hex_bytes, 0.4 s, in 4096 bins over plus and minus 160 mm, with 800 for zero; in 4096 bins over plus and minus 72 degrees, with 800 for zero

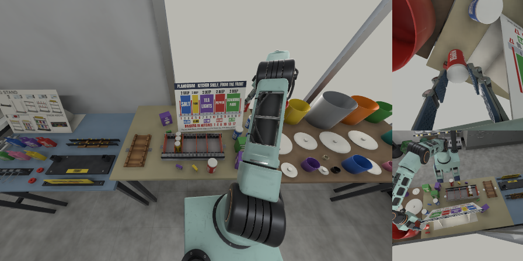R 347 549 700, -16 97 17, -70 1 -72, 45. Base. Camera 1477, 0 78 62, 100 0 0

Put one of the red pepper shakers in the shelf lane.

A49A9C45779C7F3677B69800800800
